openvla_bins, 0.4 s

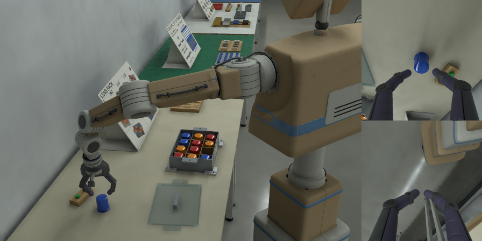R 592 6 1754, 3 89 46, -95 17 -26, 8, tips 0 -13 146, 0 12 146. L -277 245 1408, 3 77 64, -100 7 -4, 45, tips 0 31 146, 0 -30 147. Base. Camera 933, -4 -89 -46

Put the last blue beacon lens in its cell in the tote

128 128 128 128 128 128 17 128 128 128 128 128 128 129 134 132 128 128 128 94 128 129 128 128 127 128 128 128 128
